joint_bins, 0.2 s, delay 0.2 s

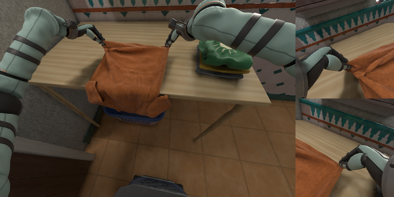R joints 110 43 -70 77 78 -56 91, 747 19 857, 11 50 -86, 99 1 13, 0, tips 13 38 104, 18 43 106, 3 39 106. L joints 75 67 -23 73 104 -70 40, 745 322 859, 13 -50 -86, -99 -1 -14, 0, tips 14 -35 105, 18 -44 106, 3 -38 105. Torso joints 61. Base. Head 10 33. Camera 291 17 1123, 53 14 -83, 16 -99 -7

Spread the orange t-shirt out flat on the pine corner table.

128 128 128 128 128 128 128 0 128 128 128 128 128 128 128 128 128 130 131 121 128 131 133 127 0 128 128 128 128 128 128 128 128 128 128 128 128 128 128 128
